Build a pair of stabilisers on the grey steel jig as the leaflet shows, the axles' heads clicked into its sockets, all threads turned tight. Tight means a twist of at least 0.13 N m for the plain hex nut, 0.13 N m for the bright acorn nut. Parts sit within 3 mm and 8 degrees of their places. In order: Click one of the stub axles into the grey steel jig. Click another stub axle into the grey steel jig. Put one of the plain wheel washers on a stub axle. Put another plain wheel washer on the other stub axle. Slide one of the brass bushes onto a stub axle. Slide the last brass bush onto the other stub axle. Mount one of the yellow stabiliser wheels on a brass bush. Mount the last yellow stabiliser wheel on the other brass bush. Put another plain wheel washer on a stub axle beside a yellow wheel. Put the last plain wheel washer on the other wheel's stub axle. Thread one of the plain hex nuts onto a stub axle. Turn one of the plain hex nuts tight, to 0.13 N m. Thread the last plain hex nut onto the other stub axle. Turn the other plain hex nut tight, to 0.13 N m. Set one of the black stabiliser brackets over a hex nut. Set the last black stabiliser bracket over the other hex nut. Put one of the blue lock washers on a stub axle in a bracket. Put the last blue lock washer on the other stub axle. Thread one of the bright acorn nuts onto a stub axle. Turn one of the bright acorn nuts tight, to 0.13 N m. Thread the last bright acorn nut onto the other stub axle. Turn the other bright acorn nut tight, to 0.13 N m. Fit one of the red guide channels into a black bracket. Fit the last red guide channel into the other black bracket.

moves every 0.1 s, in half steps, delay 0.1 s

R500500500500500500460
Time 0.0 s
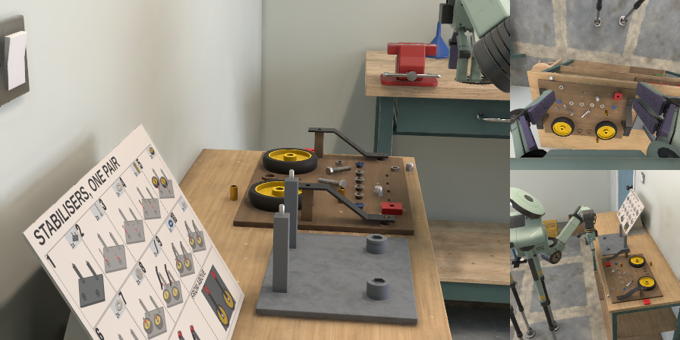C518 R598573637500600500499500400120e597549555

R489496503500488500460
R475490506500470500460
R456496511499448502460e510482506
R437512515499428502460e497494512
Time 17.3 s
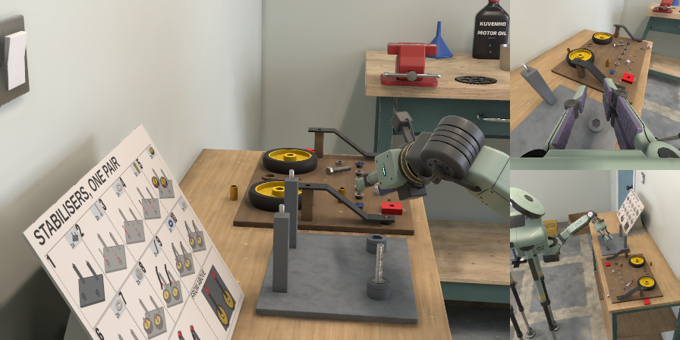C518 R549605570474551582595500530027e641621509

R506512625463546496500
R505512627461546499500
R504514624463544503500
R504514624464544506500
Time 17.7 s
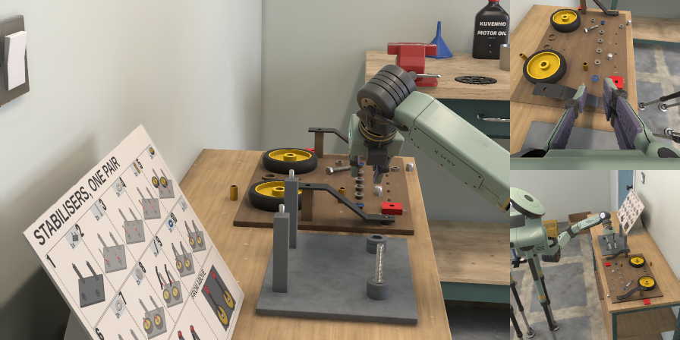C518 R549608597503573568600500496027e617605515

R503516621463544510500
R503516626463546515500
R501516625466546517500
R500518622468544518500
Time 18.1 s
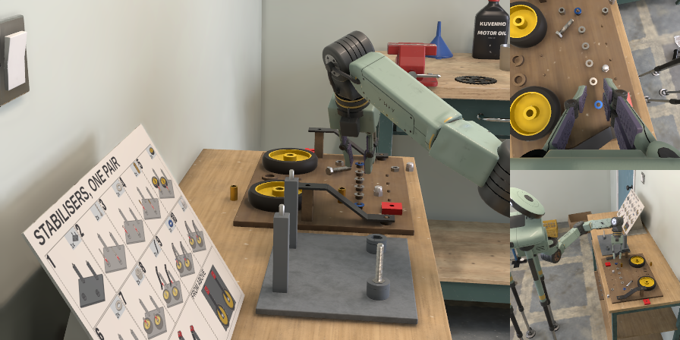C518 R549611624517589542593500462027e594590535

R502520623468544522500
R501522625470544526500
R499526624473544528500
R498530618478544529500
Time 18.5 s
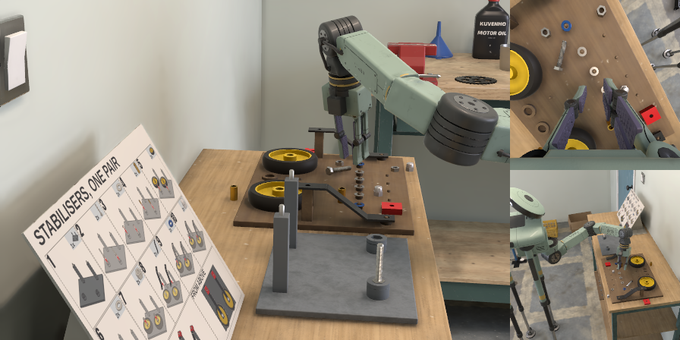C518 R548615650513598513575499434027e579579564

R499536598483536525500
R499540574488526520500
R498530538495514511500
R499516513
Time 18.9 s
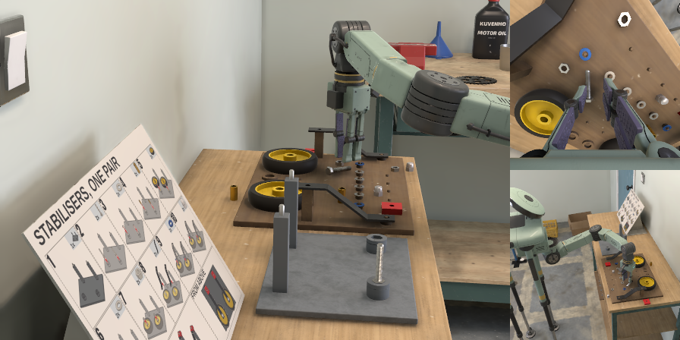C518 R548622671497600497555499416027e575576588

R498508499502500501500
hold
hold
hold
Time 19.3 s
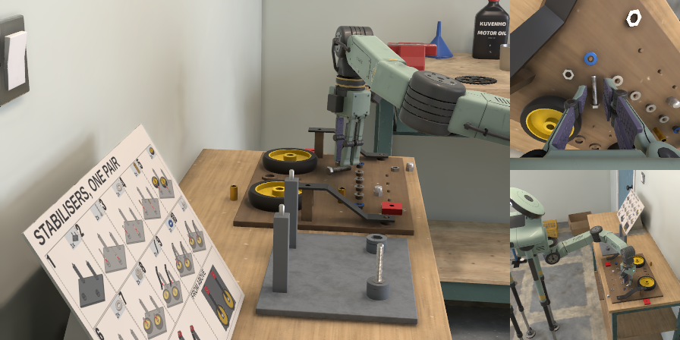C518 R548625673495600496553499415027e575576589

hold
hold
hold
R494502499502494501500
R489506498501488503500
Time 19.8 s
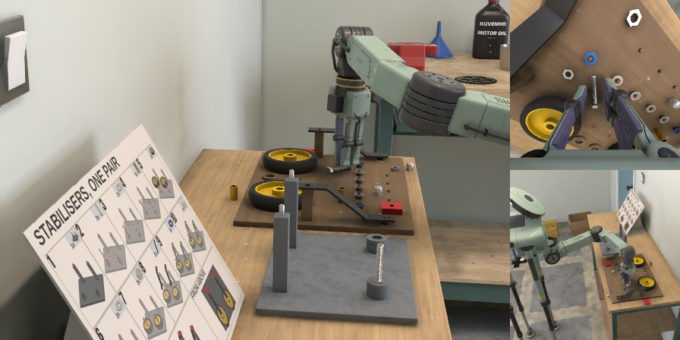C518 R547625673495600497553500415027e575576589

R492512498499490502500
R497514501
R500512500
R500510500
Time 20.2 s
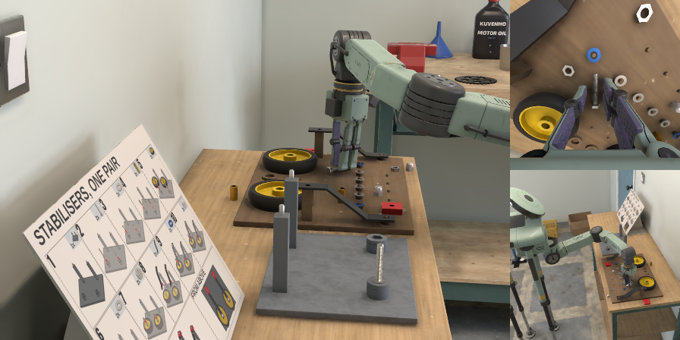C518 R546627673494600496558500418027e575577589

R500510500
R500510500500500500472
hold
hold
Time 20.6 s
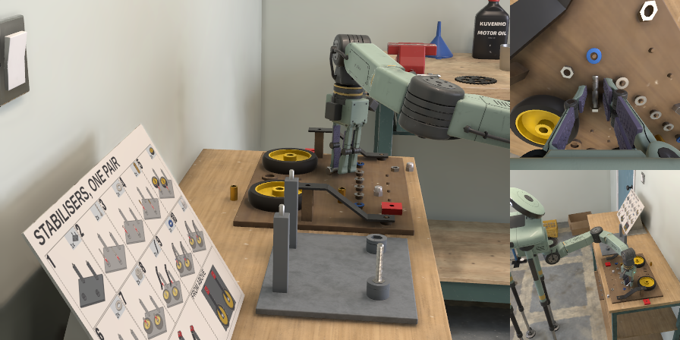C518 R546629673494600496558500418026e575578589

hold
hold
hold
hold
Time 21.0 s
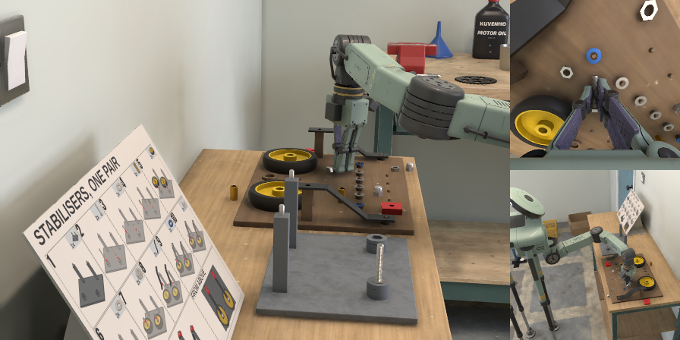C518 R546629673494600496558500418009e575578589

hold
hold
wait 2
R500492500
R500482496501498498500
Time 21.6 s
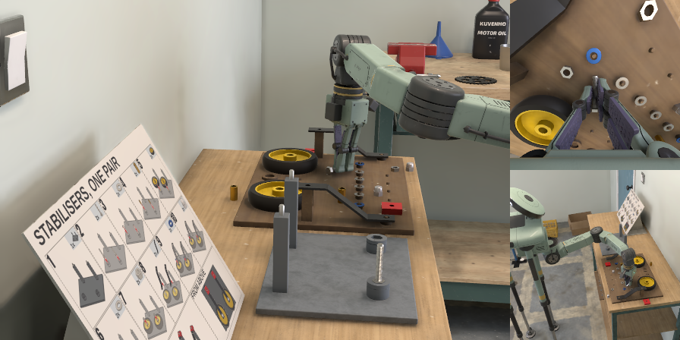C518 R546629673494600496558500418008e575578589

R503470469509486489500
R505464438518470478500
R506466405528454470500
R508470383535442465500
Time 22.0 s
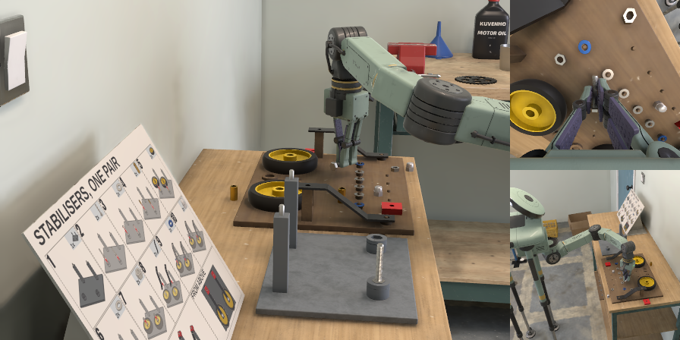C518 R547623664504600506569501428008e576578581

R509476374542438465500
R507478373547440470500
R504482374550440476500
R504484374553438483500
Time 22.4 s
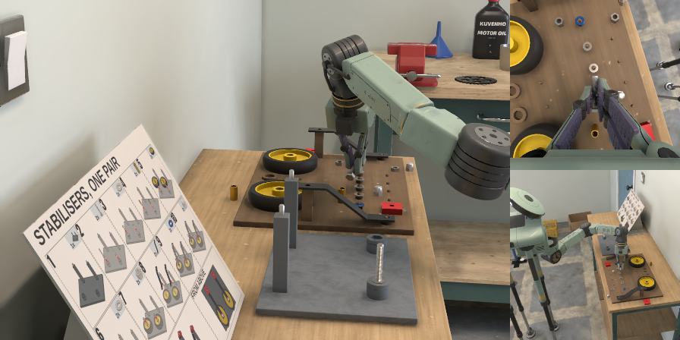C518 R549618638514590541594501465008e586589546

R505484372554438488500
R504486374555438494500
R503488376556440501500
R503490373554440507500
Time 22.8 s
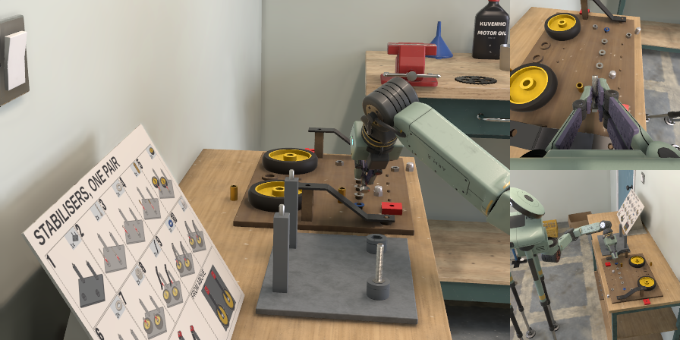C518 R551615611490565575599501512008e616612517

R501490372550440514500
R499494371549438520500
R501496372547440526500
R502502374543442529500
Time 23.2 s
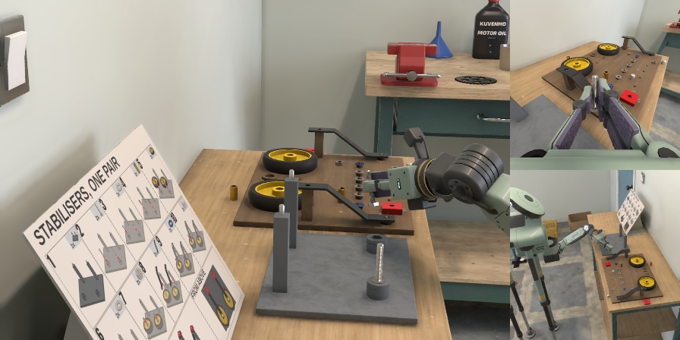C518 R552613583447530580584501555008e653641514

R500512392533450527500
R502520417523462523500
R499518455511480513500
R498512485504492505500
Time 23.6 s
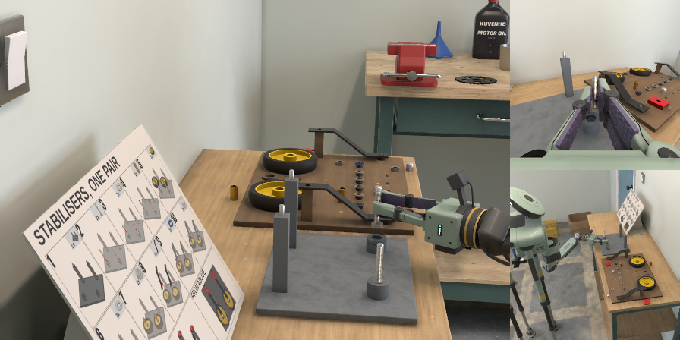C518 R553615562421500561561500579008e673667535

R499508502
hold
R500502500
hold
